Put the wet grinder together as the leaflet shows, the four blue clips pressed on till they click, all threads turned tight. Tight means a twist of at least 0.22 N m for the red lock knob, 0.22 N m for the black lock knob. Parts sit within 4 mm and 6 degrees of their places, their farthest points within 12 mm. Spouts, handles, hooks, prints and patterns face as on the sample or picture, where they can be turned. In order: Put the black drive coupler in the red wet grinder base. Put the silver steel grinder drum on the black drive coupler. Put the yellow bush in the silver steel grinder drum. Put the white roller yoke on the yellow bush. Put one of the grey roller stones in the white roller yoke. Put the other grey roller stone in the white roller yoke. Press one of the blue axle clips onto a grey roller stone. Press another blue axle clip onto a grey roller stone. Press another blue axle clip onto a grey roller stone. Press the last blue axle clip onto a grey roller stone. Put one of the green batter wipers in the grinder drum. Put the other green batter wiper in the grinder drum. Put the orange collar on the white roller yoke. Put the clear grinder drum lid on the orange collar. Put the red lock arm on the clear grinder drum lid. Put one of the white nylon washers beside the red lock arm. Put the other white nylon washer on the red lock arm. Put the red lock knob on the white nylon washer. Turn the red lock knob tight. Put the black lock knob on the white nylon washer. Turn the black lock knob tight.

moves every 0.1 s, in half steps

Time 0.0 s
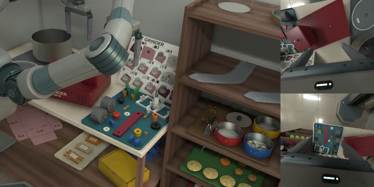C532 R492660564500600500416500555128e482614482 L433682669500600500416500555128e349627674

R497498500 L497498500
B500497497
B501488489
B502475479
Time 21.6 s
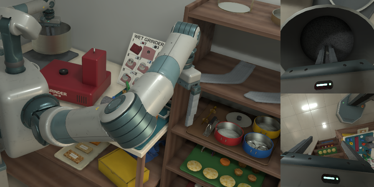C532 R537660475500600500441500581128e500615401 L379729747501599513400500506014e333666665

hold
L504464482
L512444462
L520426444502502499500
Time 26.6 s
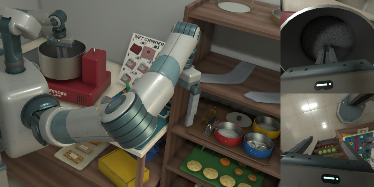C532 R538660475500600500441500581128e500614401 L414718655503599514401500516014e330663664

L499494496
hold
L501484496
hold
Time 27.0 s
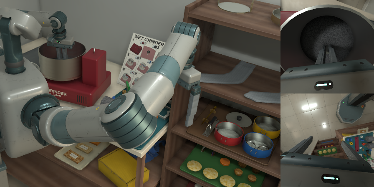C532 R538660475500600500441500581128e500614401 L414719656502599514401500515014e330663664

hold
L499496496502500499516
L499490496
L499458496
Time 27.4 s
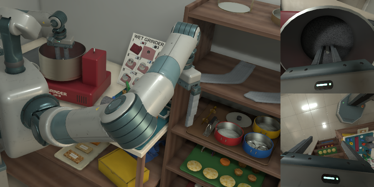C532 R537660474500600500441500581128e500614401 L414718655503599514401500516030e330663664

L501424496e515468501
L514394486498500501500
L528382471498502501500
L545382454498504501500
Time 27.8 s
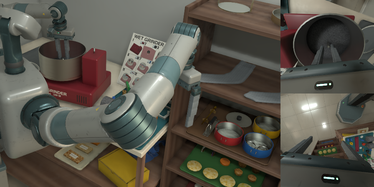C532 R538660474500600500441500581128e500614401 L416704654503599514401501516030e334657665

L557386441496506501500
L568394430496506501500
L578406423496508501518e610412498
L586428414496508501500e616414492
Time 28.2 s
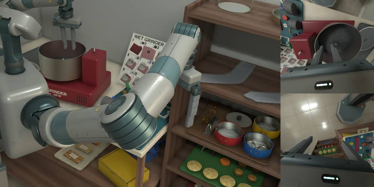C532 R538660474500600500441500581128e500614401 L427686643503599512402500519047e350644666

L594450408496506501500e623420487
L599480402496506501500e629438485
L601504402496506499500e630452483
L599528402496506499500e629470481
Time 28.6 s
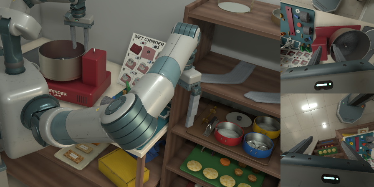C532 R538660474500600500441500581128e500614401 L443681628502599511403499523048e371632663

L597544405496506499500e629482479
L594558408496506499500e628494477
L591566412496508499500e625504476
L588572415496508499500e625514474
